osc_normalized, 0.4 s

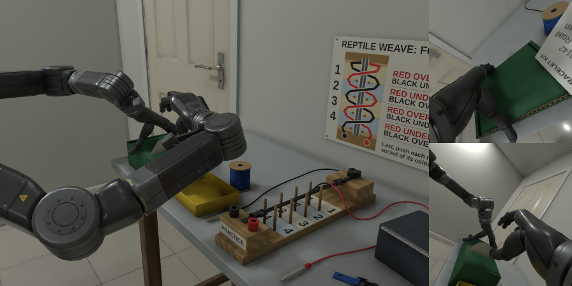R 557 -200 191, 0 82 -57, -2 57 82, 63, tips 15 7 124, 24 84 125, 6 84 125, -10 40 66, -22 39 59. L 587 -29 57, -1 0 -100, -100 -5 1, 96, tips 16 37 106, 21 -124 112, 4 -122 116, -12 -121 113, -28 -114 95. Base. Camera 232 -965 440, 47 81 -34, 86 -50 -1

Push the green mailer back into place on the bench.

[0.000, 0.000, 0.000, 0.000, 0.000, 0.000, -0.31, 0.000, 0.000, 0.000, 0.000, 0.000, 0.000, 0.000, 0.000, 0.000, 0.000, 0.000, 0.000, 0.000, 0.000, 0.000, 0.019, 0.094, 0.005, 0.000, 0.000, 0.000, -1.00, 0.000, -0.012, 0.006, 0.000, 0.000, 0.000, 0.001, 0.007, 0.002, 0.000, 0.000, 0.000, 0.000, 0.000, 0.000, 0.000, 0.000, 0.000]
